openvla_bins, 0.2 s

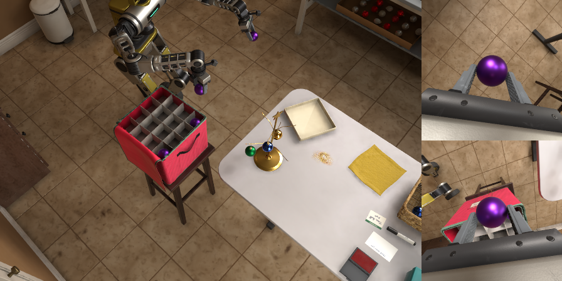R -52 -257 1892, 3 49 87, 68 63 -38, 59. L 246 -630 2321, 41 54 74, -26 84 -47, 58. Base. Camera 2569, -3 -49 -87

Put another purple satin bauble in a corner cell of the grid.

128 128 128 128 128 128 129 128 128 128 128 128 128 130 133 128 103
